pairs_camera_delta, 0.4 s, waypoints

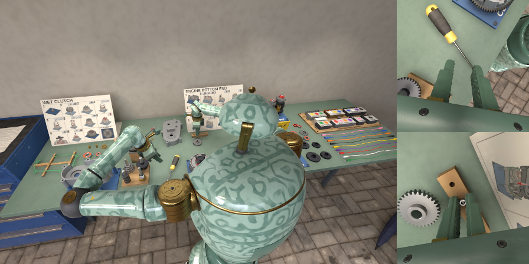R -5 5 1249, 2 74 67, 10 -67 74, 9. L -196 129 899, 37 55 75, 47 59 -66, 25. Base. Camera 865, -1 -75 -67

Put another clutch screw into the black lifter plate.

R: position x=+0 y=-28 z=-25 grip=-9 | L: position x=+0 y=+0 z=+0 | base forward=+0 left=+0 turn_left=+0.0
